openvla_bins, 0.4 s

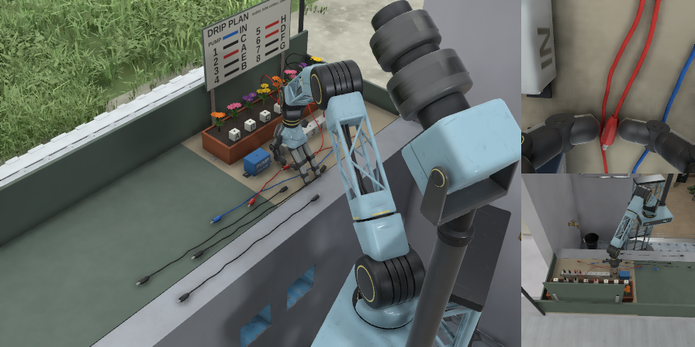R 97 -30 2110, -4 81 59, 74 42 -53, 17, tips 0 -20 159, 30 116 165, 0 20 159, -30 115 165. Camera 2276, 0 -76 -65

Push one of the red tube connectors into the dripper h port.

128 128 128 128 128 128 42 128 129 127 128 135 122 128 129 128 128 133 124
